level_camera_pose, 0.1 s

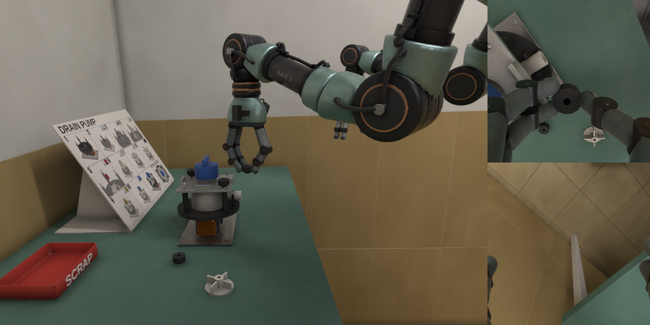R 348 175 1060, 0 100 0, -72 0 -69, 126, tips 0 -75 146, 12 74 147, -12 74 147. L 3 181 690, -1 100 1, 80 1 -60, 16, tips 0 17 145, 12 -16 146, -12 -16 146. Base. Camera 349, -1 24 97, 100 3 0
R587544515500600500428500431126t500500500i500500500m500500500 L501545422499600501580501440016t500500500i500500500m500500500 B500500500

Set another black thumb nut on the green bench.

L504547408499600500573501431001t500485494i500512496m500511496
